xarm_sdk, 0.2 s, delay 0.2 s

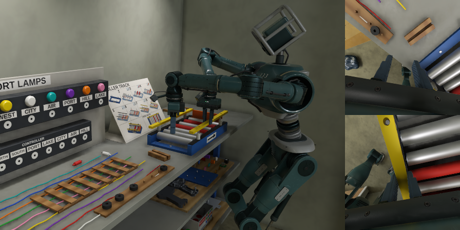R 365 18 937, 0 -1 -100, 83 -56 0, 21. L 555 245 972, 0 0 -100, -8 -100 0, 44. Base. Camera 651 1446 1365, -7 -96 -27, -100 7 4
right.set_servo_cartesian([364.7, 17.9, 936.7, 179.9, 0.3, 55.8])
right.set_gripper_position(163)
left.set_servo_cartesian([554.7, 245.2, 971.6, 179.8, 0.1, -4.8])
left.set_gripper_position(342)
base.move(0.0, 0.0, 0.0)

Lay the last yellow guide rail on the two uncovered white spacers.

right.set_servo_cartesian([366.2, 18.3, 928.8, 179.9, 0.4, 55.8])
right.set_gripper_position(71)
left.set_servo_cartesian([554.6, 245.2, 971.7, 179.9, 0.1, -4.8])
